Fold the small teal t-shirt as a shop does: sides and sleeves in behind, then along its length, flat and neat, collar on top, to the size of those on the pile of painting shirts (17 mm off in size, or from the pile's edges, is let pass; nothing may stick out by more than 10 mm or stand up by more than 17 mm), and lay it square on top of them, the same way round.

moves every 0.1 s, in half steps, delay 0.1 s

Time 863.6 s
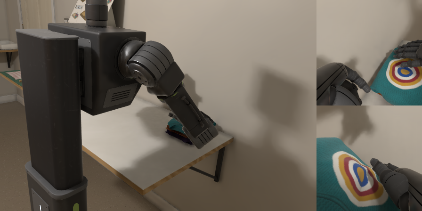C521 R559643550522592533561461569025t547587563i523620582m504629586r485621582l466603572e544597445 L529607574500599485407494464037t513495604i513427605m505464563r491466555l482467550e434573557

R437502553491504490500
R441508548493504491500
R460516532494504493500
R477520517
R490524505
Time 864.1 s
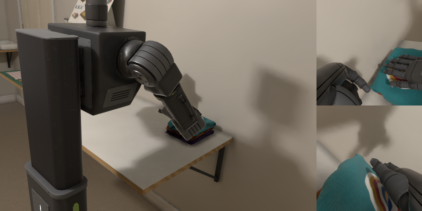C521 R549643560528592527561461569025t547587563i523620581m504629586r485621582l466603572e535596458 L528607574500599485407494464037t513495604i513427605m505464563r491466555l482467550e434573557

R496528499
R499532497
R501534496
R499530497
R499526497
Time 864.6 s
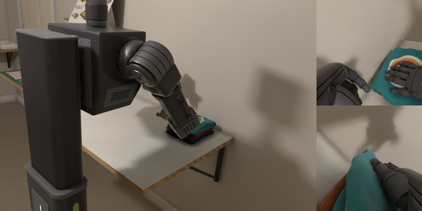C521 R547649561528592527561461569025t547587563i523620581m504629586r485621582l466603572e531596460 L529607574500599485407494464037t513495604i513427605m505464563r491466555l482467550e434573557

Ri500500501
hold
hold
Rm500499501
hold
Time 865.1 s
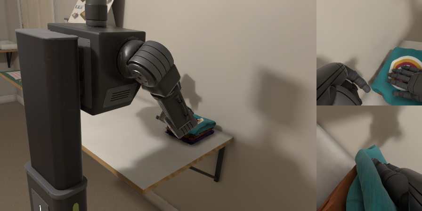C521 R547652561529592527561461569026t547587563i523622580m504629585r485622581l466603572e530597461 L528607574500599485407495464037t513495604i513427605m505464563r491466555l482467550e434573557

Rt499500500i500498502
Ri499498503
hold
Rt501500500i500497503m500499502r500500501
Ri500499501
Ri500498502m500498502
Ri500497503r499500500
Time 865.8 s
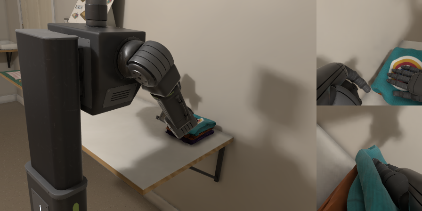C521 R547652561529592527561460569025t546588562i522621580m504630585r485623581l466603572e530597461 L528607574500599485407495464037t513495604i513427605m505464563r491466555l482467550e434573557

R501500498t501499500
R499486497r500500499 L500498496
R499470497499500502500m500499501
R500452496499498504500e527492491 L498498495
R500438494m500500499r500501499e535490487 L497498492
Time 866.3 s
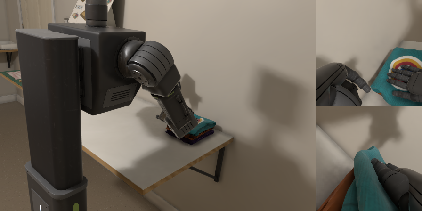C521 R547651561529592527561461569024t547587562i522620582m504628586r485621583l466603572e530597460 L529607574500599485407495464037t513495604i513427605m505464563r491466555l482467550e434573557

R504430491500498506500i500501500m500501499 L495498492
R508426484499500508500t499501500i500502498r500502497 L495498492
R515424476496500511500 L495498492
R523424468494502515500 L495498492
R531426458492502516500i500499500r500501499 L493498491
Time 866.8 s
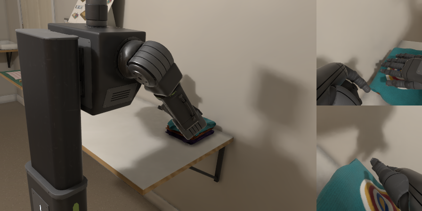C521 R548638559524593526563464569024t547587562i522619583m504629585r485621583l466603572e538595457 L528607573500599485407495464037t513495604i513427605m505464563r491466555l482467550e433573557

R535426451490500520500i500499500r500502498 L493498491
R541430443490498522500t501500500i501503497r500502497e563474457 L493498491
R544434440487494523500 L493498491
R547438439488490521500 L493498489
R547442439486484520500t498501500i500500499r500501499 L493496489
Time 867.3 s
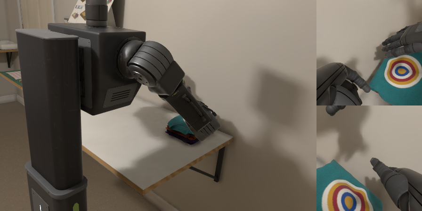C521 R554625550512597521566477571024t548587562i522619584m504629586r485621583l466603572e548592449 L527606572500599485407495464037t513495604i513427605m505464563r491466555l482467550e432574557

R543446442487478518500t497501501i500500499r500502498 L493496489
R543450443487474518500i500500499 L493498491
R539454448487470517500i500502497r500502498 L493498491
R535460451486468514500t501499500 L495498492
R531462456489466513500t501500500i500503496 L495498492
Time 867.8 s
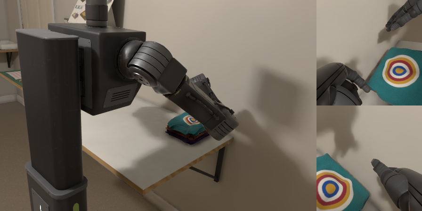C521 R562615539498599512557491581023t545588563i522618585m504629586r486622582l466603572e559585439 L525606570500599485407495464037t513495604i513427605m505464563r491466555l482467550e430574557

R528466459489464513500 L494498493
R524468464491466512500t501500500 L494498493
R523470468492466510500 L494496493
R519476471493470508500i500499500 L494496493
R518480475493474506500t501500500i500502497
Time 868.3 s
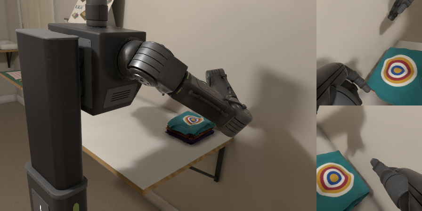C521 R568609531488599504537501593024t547587563i522618584m504629586r486622582l466603572e566578433 L525606569500599485407494464037t513495604i513427605m505464563r491466555l482467550e429574557

R512486481494482504500
Rt499500500
Rt497501500
hold
Rt499501500
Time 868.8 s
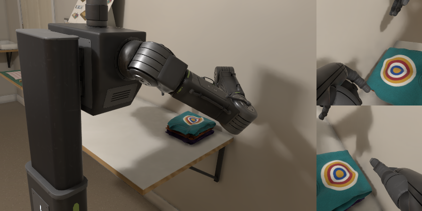C521 R570606528485599499526505596024t547587563i522618585m504629586r486622582l466603572e568575432 L524606568500599485407494464037t513495604i513427605m505464563r491466555l482467550e429574557

Rt501500500
hold
Rt509495502i499499501m500494506
Rt519476515i495489510m499462520r500478515l501493506
R498498499t514451530i493478516m500424507r503437516l505468516
Rt488431538i493476515m502421474r506417486l512439502
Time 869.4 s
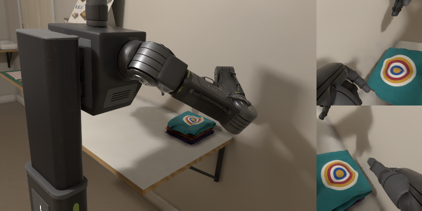C521 R570606527485599498526505596022t556581566i520614589m503617596r486618587l467601573e568575432 L524606568500599485407494464037t513495604i513427605m505464563r491466555l482467550e429574557

Rt450425526i496482509m502451458r505439460l514440474
Rt453448512l505465465
Rt472472499r501496483l505492478
Rm500499497r500499494l503500494
Rt495496499r500500496l502500496
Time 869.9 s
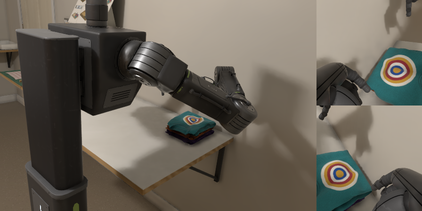C521 R570606528485599498526505596057t517493605i513589604m505537564r491533560l481532554e568575432 L524606568500599485407494464037t513495604i513427605m505464563r491466555l482467550e429574557

hold
Rt497505501i500495501 L499500497t500497500i500503500
R500502500502504501500t499510502i499490502 L500502500500496500500t500491500i500509500
R503506503502510501500t500509501i500490501 L501506503501490498500t500487500i500513500
R505510504502516501500t500506500i500493500 L504510506501484498500t500497500i500503500
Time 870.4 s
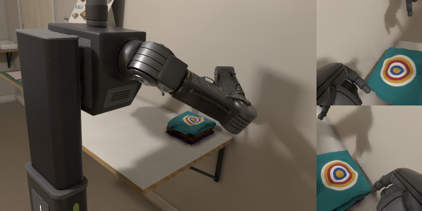C521 R570606528485599499526505596053t513494604i513584605m505537563r491533556l482532550e568575432 L524606568500599485407494464032t513492604i513431605m505464563r491466555l482467550e429574557

R506512507502520501500t500504500i500495500 L505512508499480497500t501490499i501509499m500500498r500500499l500500499
R507516509502522501500t500505500 L507514509499476497500t500499500i500503500m500499500r501500500l500501500
R509518510502524501500t500506501i500493501m500500499r500501499 L508516512499474497500t500497500
R511520511504526501500t500501500i500499500r500501500 L508520512499472497500t500495500i500504500
R511522511504528501500t500502500i500497500e492510510 L510522514499472497500t499500500i499499500
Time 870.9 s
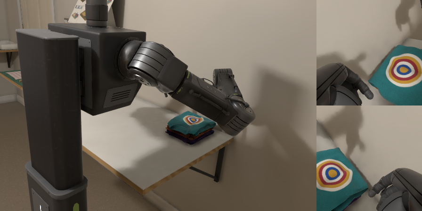C521 R572609529484599502538504592039t513504605i513574606m505537563r491533556l482532550e566577433 L526608570503599485412495452018t513482604i513440605m505463562r492466555l482467550e430576556

R512524513504528501500t500508500i500492500m500500498r500500498l500501499e491510512 L511524515499472497500t500495499i500504499m500501500r499500500
R512526513504528501500t500498500i500501500m500500501r500499500l500501500 L511526515500472496500t500501500i500498500
R513530516504528501500t500497500i500505500m500500501l500500501 L511528515500472496500
R513532516504526501500r500500501 L513530516500474496500
R515534516504524501500 L515534516500476496500
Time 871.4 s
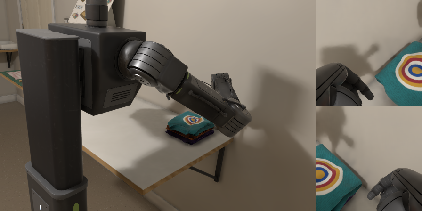C521 R574614532484598507554503584037t513505605i513572606m505537562r492533555l482533550e565579434 L528613573508598485423496436015t513480604i513441605m505464562r491466555l482468550e432579554

R517538517504520501500 L514538518500480496500
R516540519506516502500 L514542518498482495500
R518544520506514502500 L514544518498486495500
R516546521506510502500 L514546518498490493500
R516548519506506502500 L515550516
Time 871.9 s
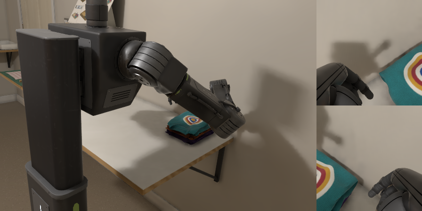C521 R578621536483598511565502576039t513504605i513575606m505537562r492534556l482533550e562582438 L532621577513598484432497426016t513480604i513440605m505464562r491466555l482468550e436582551

R514550520 L516552515500496494500
R514550518506502500500 L515552512
R510550519504500500500 L514550509500500496500
R507548515504500500500 L513548505
R499544515 L513544500
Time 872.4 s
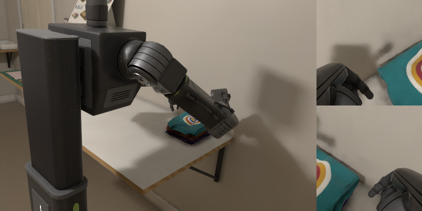C521 R581631541482597515567501574039t513504605i513575606m505537562r492534556l482533550e558585442 L535631580517597484434499425016t513480604i513440605m505464562r491466555l482468550e439585548

R496540511 L510542495501502498500
R492536510 L509536493
R493530508 L505532491501500498500
R492522505 L505522491
L505512491
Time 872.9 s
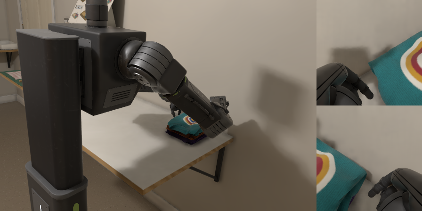C521 R581639543482597516567500575039t513504605i513575606m505537562r492534556l482533550e555587446 L538639580518597484433500426016t513480604i513440605m505464562r491466555l482468550e443587545

R493504502 L505504493
R495500502 L505500491
R492498503 L505498491
R492498503 L508498490
R492498503 L508496490
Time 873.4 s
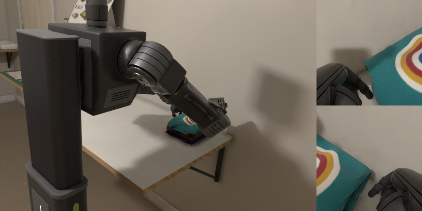C521 R580641544482597516567500574039t513504605i513575606m505537562r492534556l482533550e554587447 L539641579518597484434500425016t513480604i513440605m505464562r491466555l482468550e444588544

R492498503 L509496488e512492502
R492498503 L509494488i500498500e512492502
R492498505 L509492488t500495500i500503500
R492498505 L508492490t500491499i500508499m500500498r500500498l501499498
R492496505 L508490490t501489498i501511498m500500497
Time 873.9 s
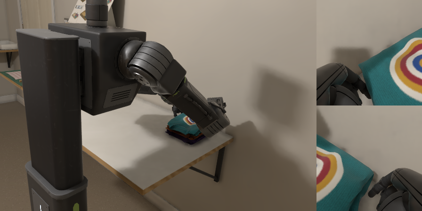C521 R579641545482597516567500574039t513504605i513575606m505537562r492534556l482533550e553587448 L541641577518597484434500425015t513480604i513440605m505464562r491466555l482468550e446587544

R490496505 L509492488t501493499i501507499r500500497l501500498
R490496505t500499500 L511492489t500498500i500502500m500500497l500500498
Rt500507500i500493500m500500499r500500499l500500499 L511492489i499498501r500500498l500500498
R492498503t501515499i501485499m500500497r500500497l501500498 L511494489t499501501m500500498r500500498
R492498503t501521498i501480498 L509494488r500499499l500499499
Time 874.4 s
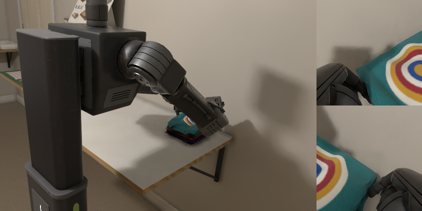C521 R577641547482597516567500574038t513505605i513573606m505537562r492534555l482533550e553587449 L543639575518597484434500425002t513471603i514449604m505464558r491466552l482467547e447587544

R492496505i501485498m501500497l501500498 L509496488t500501500m500499500
R492496503m501500497r500500498l501500498 L506496489m500500501r500500501l500500501
R492496503r500500498 L506496489t500501500m500500502r500500502l500501502
R492498503t499500500i499500500m500500497r500500498l500500498 L505496491m500500502
Ri499501501r500500498 L505496491i500499501m500500502
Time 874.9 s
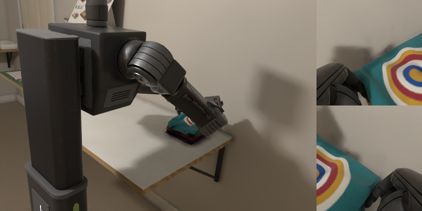C521 R576641548482597516567500574007t514525603i514553604m506537557r492533552l483533547e552587450 L545639574518597484434500425003t513472604i513448604m506464558r492466552l482467547e448587543

R496498500t499498501m500500499r500501499l500501499 Lr500500501l501500501
Rm500500501l500501500
Rm500500503r500501501l500500501 Lm500500501
Rr500500502 Lr500500501l500500501
Rm500500503l500500502
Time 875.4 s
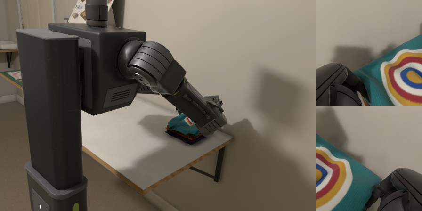C521 R575640548482597516567500574009t513523604i513554605m506537557r492534551l482534546e552588450 L546638573518597484434500425004t512472604i513447605m506464560r492466554l482467548e449587543

Rr500500502
Ri500501500
Rm500500501l500500501
Rr500500501
Rm499500501
hold
R501498496m500500501 L496498500
R502498494 L492498505
R505498491 L486498510
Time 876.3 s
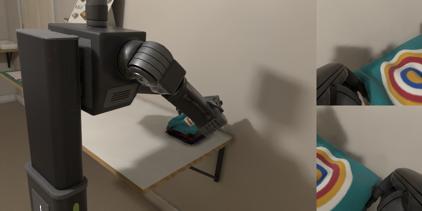C521 R576640548482597516567500574010t513523604i513554604m505536561r492534554l482533549e552587450 L545638573518597484434500425004t512472604i513447605m506464561r492466554l482467549e449587543

R508496490 L482498513
R511496489r500500501l501499501 L480498514
R511496487t500497501i499504501m500500502r500500502l500500501 L479498516
R512496485t500491501i499510501l500500501 L478498518
R512496485t500486500i500514500l500500501 L478496518
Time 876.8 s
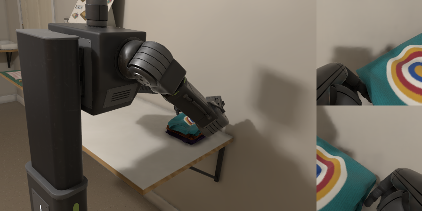C521 R578640546482597516567500574013t512521605i513557605m506536562r492534555l482533549e553587449 L542638576518597484434500425005t512472604i513447605m506464561r492466554l482467549e447587544

R512496485t500484500i500515500 L478496518
R511496487 L479498516t500507501i499496500m500500502r500500501l500500501
R509496488 L480498514t500509501i499494500
R509496488i500502500 L482498513
R505486487e512492492 L483488506i500497500
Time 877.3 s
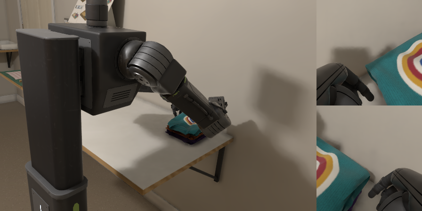C521 R580640544482597516567500574038t512504605i512574605m506536563r492534556l482533550e554587447 L539638579518597484434500425013t512479605i512442605m506464562r492466555l482467550e444587545

R499476485e516490487 L485476501501498503500
R496462482498502499500 L482462496
R493452480 L481454493500498504500
R491446478496502499500 L479446492
R490442477496500499500 L478442490500500504500
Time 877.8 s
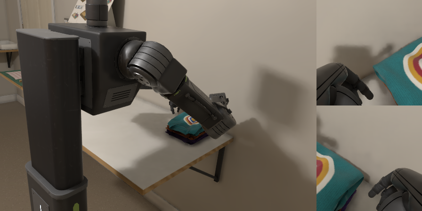C521 R580634541483597516567500574039t512504605i512575605m506536563r492534556l482533550e557586443 L536633579517597484434499425016t512481605i513440605m506464563r492466555l482467550e440586547

R488440474494498498500 L478440490502504505500
R486438474494494498500 L478440485502506505500
R485438473494490498500 L478442483502512505500
R485440473494484498500 L477444481500516504500
R482444474496480499500 L477448481502522505500
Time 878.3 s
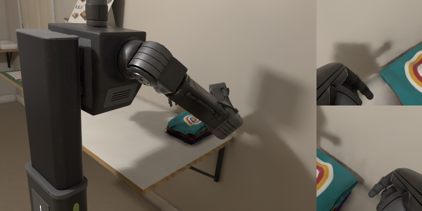C521 R578623536484598512565501576039t512504605i512575605m506536563r492534556l482533550e561583438 L532622577513598485432498427016t512481605i513440605m506464563r492466555l482467550e436583550

R481448476496476499500 L478450479500526504500
R479452477496472499500 L481454478502530505500e483472522
R479454477494468498500 L481456476502532505500
R478458479494466498500 L483462477502534505500
R480462480494466498500 L483464477500534504500
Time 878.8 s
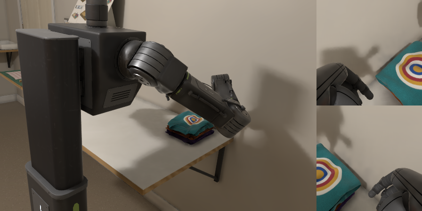C521 R574613532484599506551503586039t512504605i512575605m506536563r492534556l482533550e564580434 L528613573507599485420497440016t512481605i513440605m506464563r492466555l482467550e431579554

R479466481496466499500 L485468477500532504500
R481470482496468499500 L487472478500532504500
R482474485496470499500 L488474481501528503500
R486478486496474499500 L489478483501526503500
R489484489498482499500 L492486488
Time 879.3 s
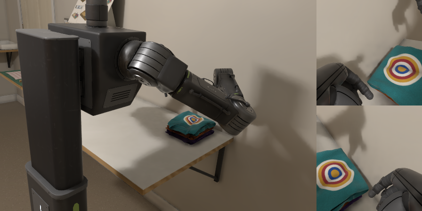C521 R571607528485599500532505595039t512504605i512575605m506536563r492534556l482533550e567576432 L525607569502599485409495458016t512481605i513440605m506464563r492466555l482467550e429575557

hold
R497494497 L497496497500504500500
L497496497500502500500
hold
L499498497
hold
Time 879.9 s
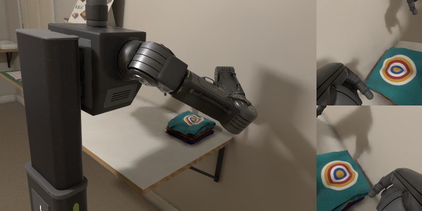C521 R570606528485599499526505596039t512504605i512575605m506536563r492534556l482533550e568575432 L524606568500599485407495464016t512481605i513440605m506464563r492466555l482467550e429574557

Rt511506501i501507499m499500503
Rt536525496i503522494m498507523r500499511l500499503
Rt546546482i506530488m498541542r497519539l498505523
Rt533561467i507533481m498578527r494561541l490532537
Rt499561461i507523485m499579500r493586511l481561522
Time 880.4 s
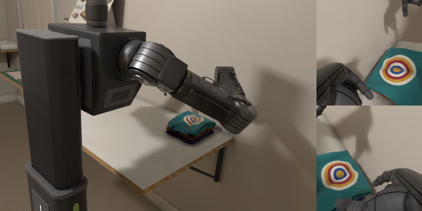C521 R570606528485599499526505596031t556536596i517600597m502559601r490540585l484535566e568575432 L524606568500599485407495464016t512481605i513440605m506464563r492466555l482467550e429574557

Rt486541472i504511491m502548483r497563490l485561499
Rt489518487i502506494m501517488r500526486l497539484
Rt494505497m501507493r500508492l500514489
R496498499t496502500r500506494l501506494 Li500499500
R492502505501506498500m500503497 L498496499t500506500i500494500
